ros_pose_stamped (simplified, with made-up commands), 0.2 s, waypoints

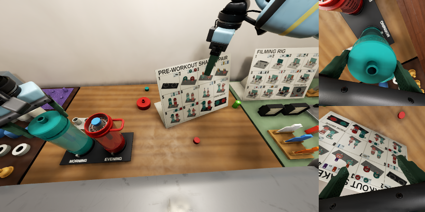R 538 -223 306, 0 0 -100, -82 57 0, 98. L 366 338 225, 0 0 -100, -72 69 0, 85. Base. Camera 176 -4 517, 63 -4 -77, -6 -100 0
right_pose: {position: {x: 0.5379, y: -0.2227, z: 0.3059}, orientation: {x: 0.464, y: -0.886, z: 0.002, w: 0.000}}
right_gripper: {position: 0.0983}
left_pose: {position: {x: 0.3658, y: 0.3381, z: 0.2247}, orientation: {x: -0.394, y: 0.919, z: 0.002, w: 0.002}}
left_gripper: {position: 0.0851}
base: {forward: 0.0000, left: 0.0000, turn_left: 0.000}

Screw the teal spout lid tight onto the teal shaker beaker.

right_pose: {position: {x: 0.5382, y: -0.2227, z: 0.3057}, orientation: {x: 0.464, y: -0.886, z: 0.002, w: 0.000}}
left_pose: {position: {x: 0.3668, y: 0.3381, z: 0.2227}, orientation: {x: -0.180, y: 0.984, z: 0.001, w: 0.002}}
left_gripper: {position: 0.0750}
base: {forward: 0.0000, left: 0.0003, turn_left: 0.000}
